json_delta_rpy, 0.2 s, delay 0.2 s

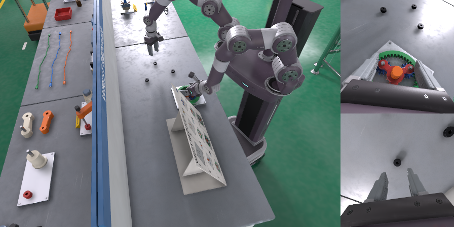R 354 -533 104, 0 -1 -100, 93 37 0, 46. L 344 -171 57, 15 -78 -61, -98 -19 1, 83. Base. Camera 872 593 974, -30 -56 -77, -85 52 -4

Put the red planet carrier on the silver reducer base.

{"left": {"position": {"x": 0.9, "y": 0.1, "z": -1.1}, "rotation": {"roll": 0.1, "pitch": -0.1, "yaw": 1.3}, "grip": 0.78}}
